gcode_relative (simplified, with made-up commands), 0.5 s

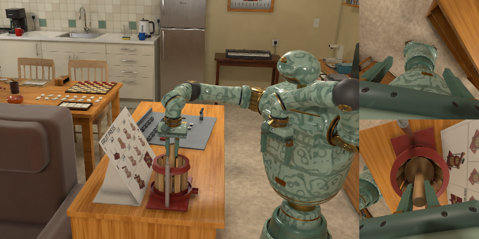R 569 -202 187, 1 0 -100, 79 -61 1, 23. L 288 73 226, 0 0 -100, 0 -100 0, 110. Base. Camera 1256 973 832, -49 -80 -35, -86 52 2

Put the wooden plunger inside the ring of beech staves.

T1 G91 G1 X0.4 Y-0.2 Z-12.0 A0.0 B0.0 C0.0 S0.0
